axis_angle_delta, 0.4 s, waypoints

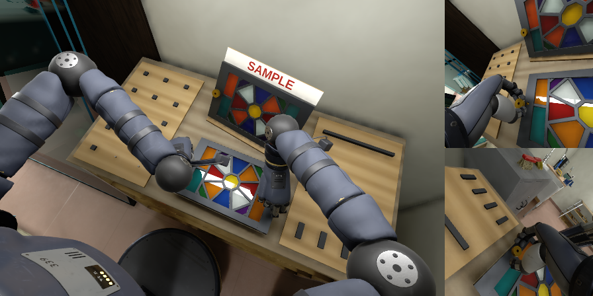R 467 -222 48, 0 0 -100, -87 -50 0, 36, tips 15 21 124, 24 73 126, 6 72 126, -10 40 66, -21 39 60. L 424 40 68, 0 0 -100, -71 -70 0, 16, tips 14 -31 124, 24 -58 125, 6 -65 125, -10 -43 56, -22 -42 51. Base. Camera 270 -194 708, 34 25 -91, 54 -84 -3

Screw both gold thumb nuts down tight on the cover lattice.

right gripper: 1.9; thumb: 0.0 0.8 0.0; index: 0.0 -1.0 0.0; middle: 0.0 -0.9 0.0; ring: 0.0 0.0 0.0; little: 0.0 0.0 0.0
left position: 0.7 -0.3 -1.6; gripper: 0.0; thumb: 0.0 -1.0 -0.3; index: -0.1 0.4 -0.2; middle: 0.0 0.6 -0.3; ring: 0.0 0.0 0.0; little: 0.1 0.1 0.1
base: 0.0 0.0 0.1
